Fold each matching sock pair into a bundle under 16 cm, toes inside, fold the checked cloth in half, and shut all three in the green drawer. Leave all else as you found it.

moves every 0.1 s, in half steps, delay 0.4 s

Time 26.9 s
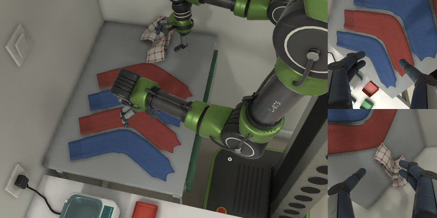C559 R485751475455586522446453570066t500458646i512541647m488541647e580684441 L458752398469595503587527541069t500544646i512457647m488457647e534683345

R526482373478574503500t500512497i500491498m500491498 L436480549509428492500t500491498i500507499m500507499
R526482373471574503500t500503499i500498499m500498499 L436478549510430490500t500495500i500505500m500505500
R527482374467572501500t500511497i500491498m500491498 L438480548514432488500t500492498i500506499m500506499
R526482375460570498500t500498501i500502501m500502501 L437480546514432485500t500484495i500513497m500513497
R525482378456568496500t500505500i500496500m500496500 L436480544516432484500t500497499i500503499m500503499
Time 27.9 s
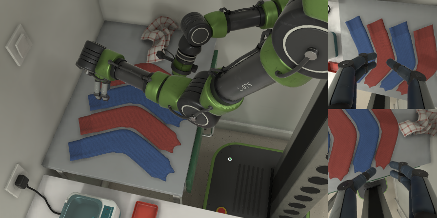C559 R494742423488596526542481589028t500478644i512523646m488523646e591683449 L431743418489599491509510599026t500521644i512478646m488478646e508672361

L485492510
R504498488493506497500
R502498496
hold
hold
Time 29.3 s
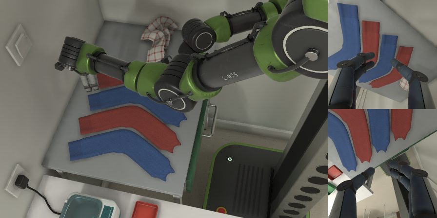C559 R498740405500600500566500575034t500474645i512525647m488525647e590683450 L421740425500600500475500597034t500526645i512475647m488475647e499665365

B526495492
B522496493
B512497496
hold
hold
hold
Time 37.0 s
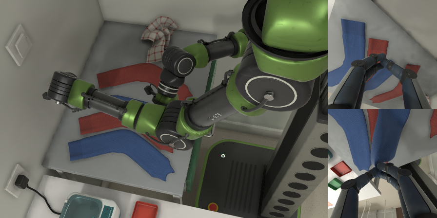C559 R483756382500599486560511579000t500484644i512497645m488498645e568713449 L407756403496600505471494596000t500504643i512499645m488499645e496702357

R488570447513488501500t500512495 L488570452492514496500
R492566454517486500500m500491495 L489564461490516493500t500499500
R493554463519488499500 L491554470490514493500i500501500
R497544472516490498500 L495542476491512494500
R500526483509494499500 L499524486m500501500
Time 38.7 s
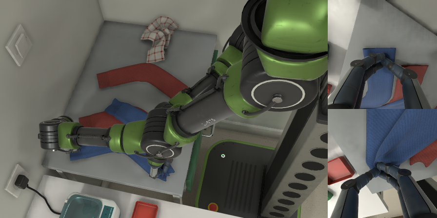C559 R478778361500600500550500586000t500484644i512497645m488498645e551711434 L402778384500600500485500599000t500506644i512497646m488497646e486697351

R502498503488500504500 L511484512503512498500t500501500i500499500m500499500
R504496505475498506500 L520468525505524494500t500510501i500490501m500490501
R504496509458498510500 L533452543509540489500t500518501i500483500m500483500
R504492509449500512500 L544448557509550486500t500520501i500478500m500478500
R504494512451502514500 L559458578506554491500
R501494509459502512500 L570474593502552499500
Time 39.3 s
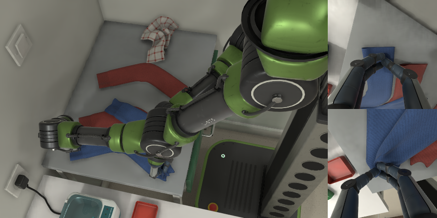C559 R478778362499600494550506586000t500484644i512497645m488498645e553712436 L403776385502600501491499600000t500508645i512495646m488495646e486696352

R502496506474500509500i500492496 L581492605499550506500
R501496502488500504500 L585502607499548508500
L586508608499546508500
L583510605499544508500
L571508592500538507500
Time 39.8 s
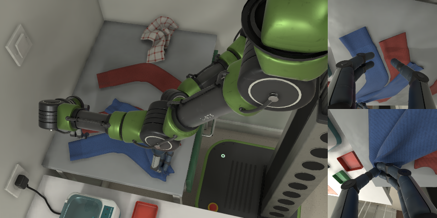C559 R478777363491593464548536580000t500484644i512497645m488498645e561713445 L415769402506600503527496596037t500528646i512473646m488474646e488697358

L557508572499532506500
L534502544
L518500522
hold
hold
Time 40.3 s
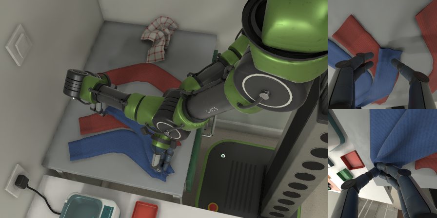C559 R478777363490592462548537579000t500484644i512497645m488498645e562713445 L431771423501600500556500583038t500528646i512473646m488473646e495699366

hold
hold
hold
R503498500
hold
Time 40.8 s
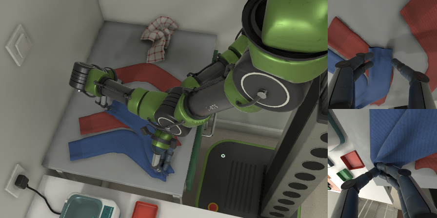C559 R478777363490592463548537579000t500484644i512497645m488498645e562713445 L433771426500600500559500581038t500528646i512473646m488473646e495699367

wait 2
L503502498500502500500
L505516496498502501500
L505534494497504502500
L507546493498504504500
L507548493498506504500
L505534494
L503516498498502501500
hold
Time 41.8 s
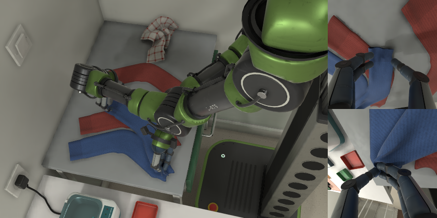C559 R478777363490592463548537579000t500484644i512497645m488498645e562713445 L433775425500600499560501580038t500528646i512473646m488473646e495698368

Lm500499501
hold
Li500500501
Lm500499501
Lt500495500i500504501m500504501
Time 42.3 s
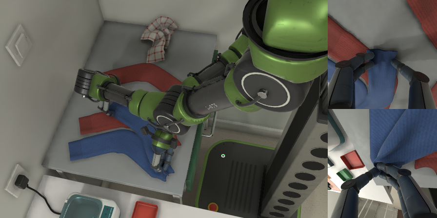C559 R478777363490592463548537579000t500484644i512497645m488498645e562713445 L434780424498600498561503579037t500528645i512473646m488473646e494698368

L503506498i500505500
L503508498t500495500i500505500m500504500
Lt500495500i500505500m500505500
L506506498t500495500i500505500
Lt500495500i500505500m500504500
L506508498t500495500i500504500m500504500
L504506499t500495500i500504500
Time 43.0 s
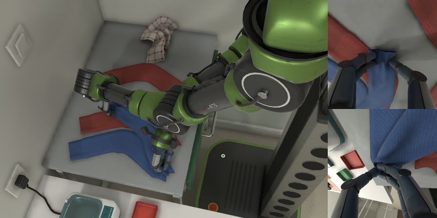C559 R478777363490592463548537579000t500484644i512497645m488498645e562713445 L433780424498600498561503579027t500522645i512478646m488477646e494698368

Lt500495500i500504500m500503500
Lt500496500i500504501m500503501
Lt500496500m500503501
Lt500496500i500504500m500503501
Lt500495500i500505500m500504500
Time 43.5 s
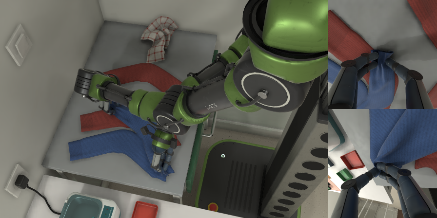C559 R478777363490592463548537579000t500484644i512497645m488498645e562713445 L434780424498600498561503579014t500515645i512484646m488482646e494698368

Lt500495500
Lt500495500i500504501m500503501
Lt500494500i500504501m500503501
Lt500496499i500501500m500504500
Lt500499499i500500499m500505500
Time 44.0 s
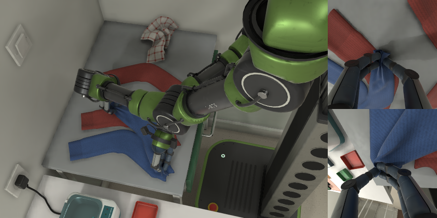C559 R478777363490592463548537579000t500484644i512497645m488498645e562713445 L433779424498600498561503579004t500509646i512489646m488487646e494698368

L506510498t500495498i500503499m500502499
L506508498t500487494i500510497m500508497
L506502498t500479490i500516494m500513495
L503492498502498499500t500476487i500519492m500516493
L499478496503496498500i500518492m500516493
L491462491505494496500
L485448486505488496500
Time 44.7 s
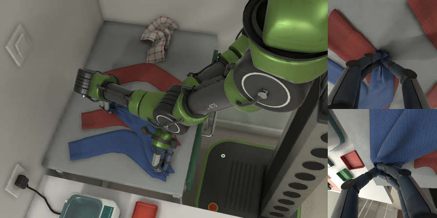C559 R478777363490592463548537579000t500484644i512497645m488498645e562713445 L433779424498600498561503579001t500507646i512490647m488488646e494698368

L474440482503478498500
L470440479502472499500
L470448479500474500500t500478487
L478462484500480500500
hold
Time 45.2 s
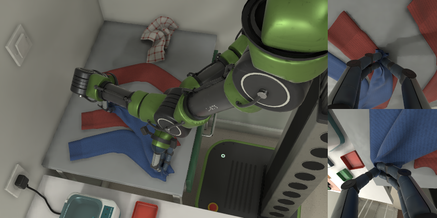C559 R478777363490592463548537579000t500484644i512497645m488498645e562713445 L432773423500600500558500582000t500506646i512490647m488489646e495699366

L496492495
L500498497498498501500
L502498499
hold
hold
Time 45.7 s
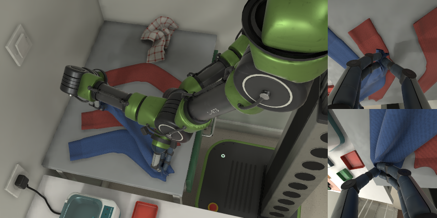C559 R478777363490592463548537579000t500484644i512497645m488498645e562713445 L427765419500600501544499590000t500506646i512490647m488489646e495700364

hold
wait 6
R505482511 L485488486502490499500
R509462523502498499500 L468476469500478497500
R513440538504494499500 L445464448500462497500
R513430545509492499500 L433460435500452497500
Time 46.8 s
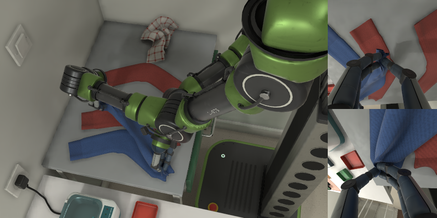C559 R478777363490592463548537579000t500484644i512497645m488498645e562713445 L426765419500600500544500590000t500506646i512490647m488489646e496700364

R512436541512496496500 L427472422502444499500
R507452527518500494500 L428488414502440499500
R502486503526504491500 L438520411500436500500
R497514482533506491500 L449544413500438500500
R495536469533504491500 L462560424498454501500
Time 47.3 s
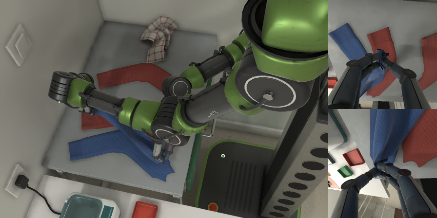C559 R480764370493594467546533582000t500484644i512497645m488498645e566713448 L414758407502600501514499599000t500506646i512490647m488489646e492699359

R494544465530500493500 L473562436498474504500
R493550463525494497500 L482562448498492504500
R493552466523492498500 L488560459498504504500
R495548469519490499500 L491552467497508502500
R497538475513492498500 L495540476498510501500
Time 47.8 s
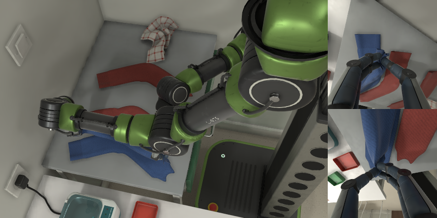C559 R479768368498599486549513586000t500484644i512497645m488498645e559713442 L404767391502600502480499598000t500506645i512490647m488489646e490699353

R499522486509494499500 L498524484498506501500
R501510494
hold
L504498502
hold
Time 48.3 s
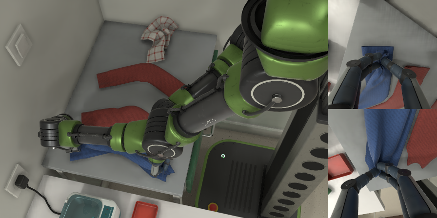C559 R478778361500600500544500590000t500485644i512497645m488498645e551711434 L402778384500600500484500599000t500505645i512490647m488489646e486697351

hold
Rt500509496i500496497m500495497 Lt500483490i500513494m500512495
R500502500t500498500i500512501m500511501 L503500500t500503498i500497499m500496500
R503500500t500485502i500525502m500529502 Lt500525501i500479501m500479501
Rt500480502i500529502m500534501 L503498500t500530501i500476501m500477501
R503498500m500526501 Lt500527501i500476500m500477500
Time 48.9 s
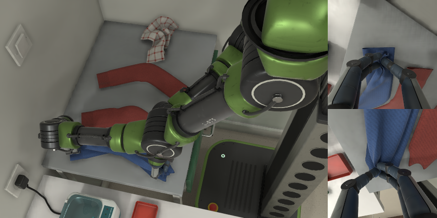C559 R478778362500600500544500590000t500485644i512497645m488498645e550711434 L402778384500600500485500599000t500505645i512490647m488489646e486697351

Ri500517500 L501498502t500516499i500485499
Li500492499
R501498502 Lm500498500
Lt500501500i500499500
hold
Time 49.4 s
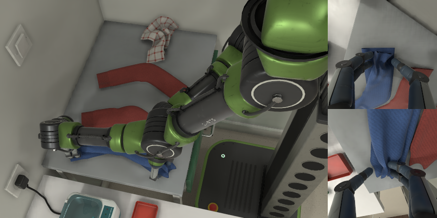C559 R478778361500600500544500590044t500467645i512525646m488531647e550711434 L402778384500600500485500599053t500535646i512466647m488465647e486697351

hold
L504498499
R503504500500502500500 L505502496
R503508500502504499500 L509506491497500500500
R503512500503504498500 L509510489
R503512500504504499500 L509512489496500501500
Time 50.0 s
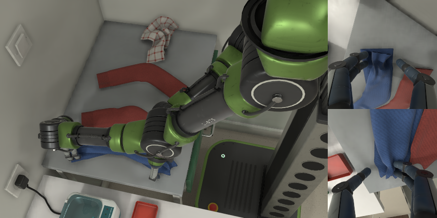C559 R478778362500600500544500590051t500465645i512533646m488533647e550711434 L402778384500600500485500599062t500540645i512461647m488461647e486697351

R503510500i500501501 L507508493
L505506496497500500500
Ri500502501
hold
Lt500499500
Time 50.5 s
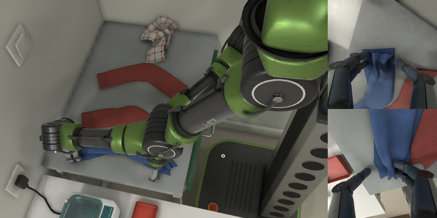C559 R478780361501600503546497589051t500465645i512533646m488534647e549710433 L403780382500600498484502599062t500541645i512462646m488461647e487697351

Lm500499500
Rt500505500i500496501m500495500 L504506499t500495500i500505500m500505500
R504510502
Ri500496501m500495500 Lm500505500
Rt500505500i500496500m500495500 Lt500495500i500505500m500505500
Ri500495500m500495500 Lt500495500i500505500m500505500
Rt500505500m500495500 L503508498m500505500
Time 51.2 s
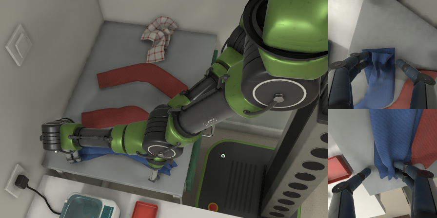C559 R478780361501600503546497589048t500467645i512533646m488533647e549710432 L403780382500600498485502599059t500540645i512463646m488463647e486697351

Rt500504500i500496501m500495500 Lt500495500i500504500m500505500
R501508502t500504500i500496501m500495500 L503506498i500504500m500505500
Rt500504500m500495500 Lt500495500i500504500m500505500
R501510502t500504500i500496501m500495500 Lt500495500i500504500m500505500
Rt500504500i500496501m500495500 Li500504500m500505500
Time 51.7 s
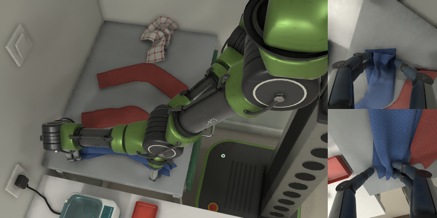C559 R478780361501600503546497589036t500475645i512529646m488528646e549710432 L403780382500600498485502599049t500535645i512469646m488470646e486697351

R503508500t500504500 Lt500495500i500504500m500505500
Rt500504500i500496501m500496500 Li500504500m500505500
R504510502t500504500m500496500 L504508499t500495500i500504500m500504500
Rt500504500i500496500m500496500 Lm500504500
R504508502t500504500m500496500 L504506499t500495500i500503500m500504500
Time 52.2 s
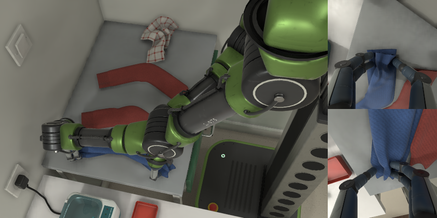C559 R478780361501600503546497589027t500480645i512525646m488523646e549710432 L403780382500600498484502599039t500531645i512474646m488476646e486697351

Rt500504500i500497501m500496500 Li500503501m500504500
R503510500t500504500m500496500 L503508498t500496500i500503501m500504500
Rt500504500i500498501 Lt500496500i500504500m500504500
R501508502t500504500i500497501m500496501 L503506498t500496500i500504500m500504500
Rt500505500 Lt500496500i500504500m500504500
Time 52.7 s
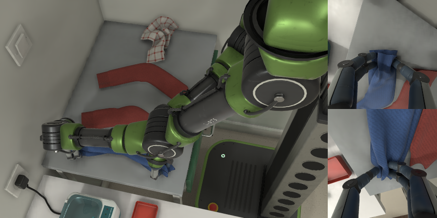C559 R478780361501600503546497589016t500486645i512520645m488518646e549710432 L403780382500600498484502599030t500527645i512479646m488481646e486697351

R501510502t500505500i500498501m500496500 L504508499t500496500m500504500
Rt500505500i500497501m500495500 Lt500496500i500503500m500504500
R504508502t500505500i500497501 L504506499t500496501i500503501m500504501
R501498504497504500500t500505499m500496500 Lt500496501i500503501m500504501
R496480508494508499500t500506497i500499500m500497499 Lt500495500i500504501m500504500
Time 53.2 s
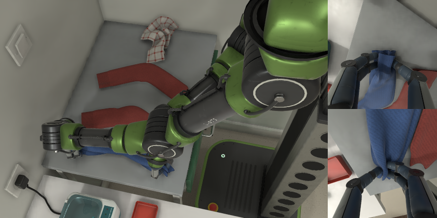C559 R478780361501600503546497589006t500492646i512516646m488514646e549710432 L403780382500600498484502599020t500523645i512484646m488487646e486697351

R485456513490514500500t500514493i500492497m500490496 Lt500494500i500505500m500505500
R474430522487520502500t500521488i500486494m500484493 Lt500494500i500505500m500505500
R461418531484520499500t500522487i500484493m500482492 Lt500494500i500505500m500505500
R444416543481514491500i500486494 Lt500494499i500505500m500506500
R427424553479506485500 Lt500493499i500505500
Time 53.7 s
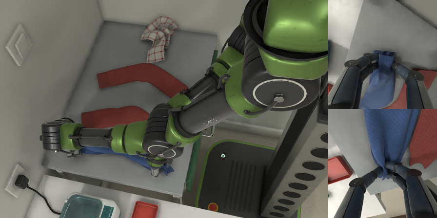C559 R477778362501600501549499587002t500495646i512515646m488513647e550711434 L403780382500600498484502599010t500518646i512489647m488492647e486697351

R413434561480500482500 Lt500497499i500506500m500501499
R408458564487494489500 Li500502499m500503499
R408484564501486502500 Lt500488495i500508496m500509496
R415514559514480512500 Lt500480491i500513493m500515493
R423536553522478516500 Lt500475487i500518491m500519490
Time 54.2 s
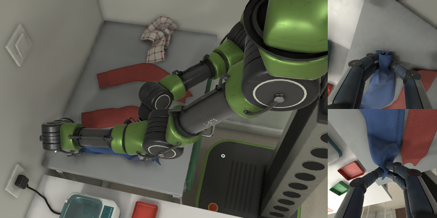C559 R464760371507599486558507581000t500497645i512512645m488512647e545710436 L403779382500600498484502599004t500515647i512493648m488495648e486697351

R434552545521482515500 Lt500476488
R445560537516490508500 Li500517492
R458560530511498505500
R468552523507502503500
R480536517505502504500
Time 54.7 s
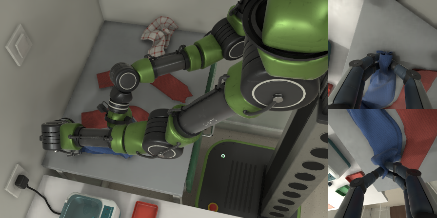C559 R448762382504600493548505588000t500497645i512512645m488512647e533706434 L403780382500600497484503599002t500514646i512494646m488496647e487697351

R491520509
hold
hold
hold
Rt500516490i500489496m500485494
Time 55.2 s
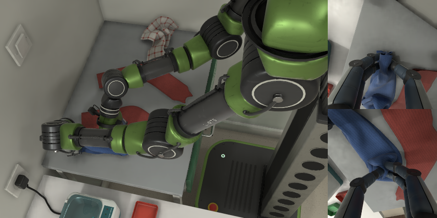C559 R439773388501600500546500589000t500497645i512512645m488512647e527703433 L403780382500600497484503599002t500514646i512494646m488496647e487697351

R501502502t500501496i500498499m500496497
R501500502t500483500i500509501m500508500
R501496502500502500500t500478501i500513501m500513500
R501474502497512502500t500478501i500513501m500514501
R507454503495524504500t500489501i500507501m500508501
R524434510493532507500t500497500m500503500
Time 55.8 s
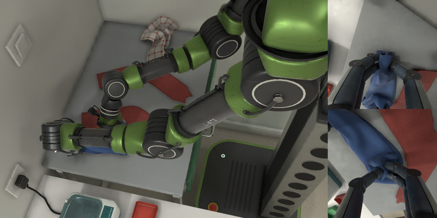C559 R439774388501600500546500589003t500493644i512513645m488512645e527703433 L403780382500600497484503599002t500514646i512494646m488496647e487697351

R550430521492532506500
R576444534494520505500
R598464543495506504500 L506504501
R611480551498496501500 L512486503501506504500
R616488552500492500500 L520462508503514510500
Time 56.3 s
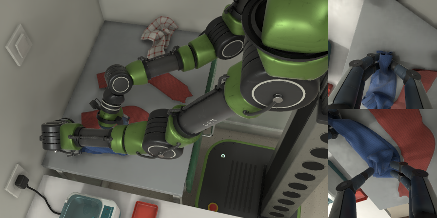C559 R444763390497600496561505579035t500473645i512526647m488525646e535707436 L403780382500600498484502599002t500514646i512494646m488496647e487697351

R618488553500492500500 L533434511503524518500
R619490552500490500500 L545414514505530524500
R618490550499490498500 L559416517506534533500
R614490548499490498500 L570424518509536540500
R598492543499492498500 L582438517512538548500
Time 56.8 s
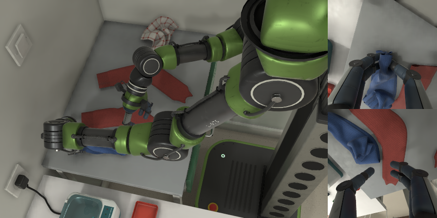C559 R467758401495600494559507580035t500473645i512526647m488525646e559713445 L406773383493600499493501600002t500514646i512494647m488496647e493701350

R579494534500494500500 L589446517515538551500m500518491
R550496521 L593462512516538553500
L592478508517538554500
L584500501520534555500
L578518495524532557500
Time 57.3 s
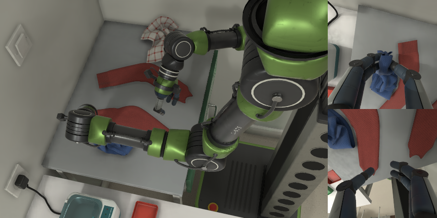C559 R487757409496600493555508583035t500473645i512526647m488525646e581712452 L419759387467594510518496598001t500514646i512494646m488497647e519711345

L572534490525530556500
L569546487527528557500
L567556484527528557500
L564558483525526556500
L555550485522524548500
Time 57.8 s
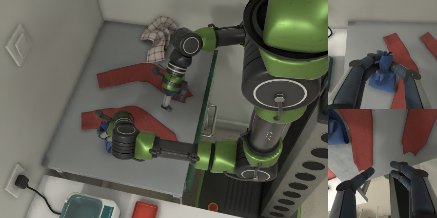C559 R489756411496600493554508584035t500473645i512526647m488525646e584712453 L437760387437568538547494588001t500514646i512494646m488497646e548713340

L543540488518518539500
L527524493512512526500
hold
hold
hold
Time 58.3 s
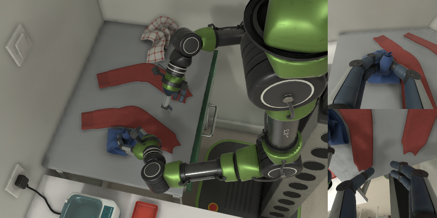C559 R489756411496600493554508584035t500474645i512526647m488525646e584712453 L448769385427537557561499579001t500514646i512495646m488497646e556712342

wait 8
L503500500i500516492
Lt500485492i500508495m500508495
Lt500500497i500492499m500490499
L502496499499500498500t500511500i500481500m500482500
L503484498493502487500t500515501i500480501m500478501
L504470495486504478500m500483501
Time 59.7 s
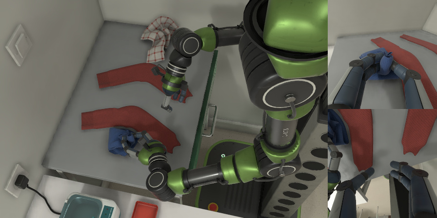C559 R489756411496600493554508584035t500473645i512526647m488525646e584712453 L450771385426531560563501577001t500514645i512494646m488497646e555712342

L504454492479508464500t500505500i500494500m500491500
L501442487476506456500t500501500i500499500m500498500
L488432484478494452500
L473426480484478450500
L455420483489462451500
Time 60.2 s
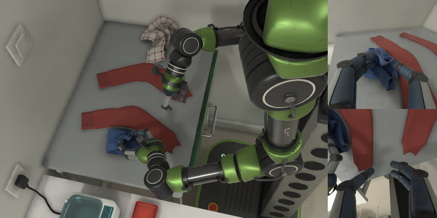C559 R489756411496600493554508584035t500473645i512526647m488525646e584712453 L451766384434547559566498575036t500527645i512474646m488474646e557712342

R500500497 L440422489491454450500
R499502486502502499500 L428444510490450448500
R495506469502504499500 L417470533487452448500
R489510451503508498500 L415500559485456449500
R487514438503510498500 L415520577484460450500
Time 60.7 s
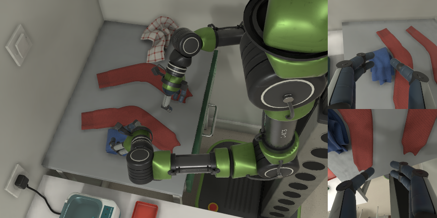C559 R489756410496600493554508584035t500473645i512526647m488525646e584712453 L443751380447575540545486588035t500527645i512475646m488475646e552712341

R485516432505512496500 L416534585482462451500
R486516429505512496500 L417540590482462451500
R486514426505512496500 L417542590483464453500
R487514428503510498500 L420540587483464456500
R490512438503510498500 L431534575485470462500
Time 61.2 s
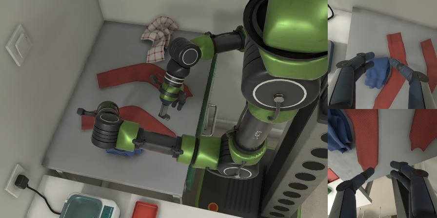C559 R487759401498600496559504581035t500474645i512526647m488525646e577713453 L426753391467593518513486598035t500527645i512475646m488475646e526712344

R492510451 L446526559488476469500
R498506470502504499500 L469516535493486480500
hold
hold
hold
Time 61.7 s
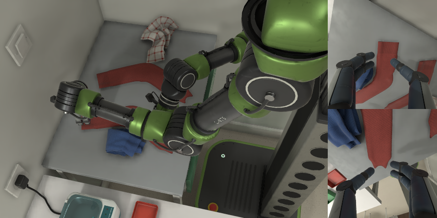C559 R484762387500600500565500576035t500474645i512526647m488525646e567713448 L410762408496600501486498599035t500527645i512475646m488475646e495701358

hold
hold
hold
hold
hold
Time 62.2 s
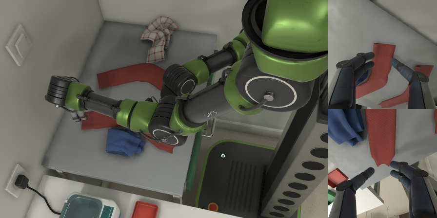C559 R484762385500600500565500576035t500474645i512526647m488525646e566713448 L409762410500600500483500599035t500527645i512475646m488475646e491698360

hold
L502500499
R500510500e499510498 L502508499e498510501
R500526500e499526498 L502524499e498526501
R500540500e499542498 L503540500e500542500
R503544500e499548498 L501544502e498546501
R503534500e500538500 L501536502e498538501
